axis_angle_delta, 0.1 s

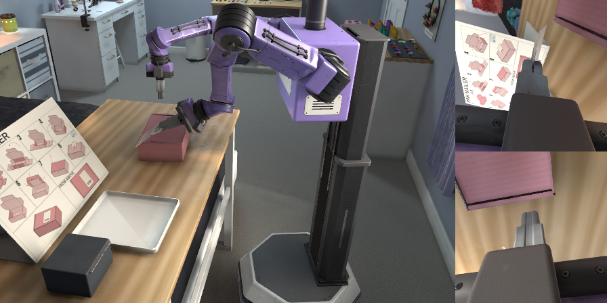R 561 -231 149, 2 14 -99, 99 -11 0, 0. L 528 66 163, 90 -11 -42, -42 5 -91, 0. Base. Camera 397 1258 750, -6 -86 -50, -100 6 1

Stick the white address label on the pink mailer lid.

right position: 0.0 0.0 0.0; rotation: 0.92 0.38 -0.08 0.1; gripper: 0.0
left position: -1.7 -9.2 0.1; rotation: 0.20 0.91 0.37 2.7; gripper: 0.0
base: 0.0 0.0 0.0
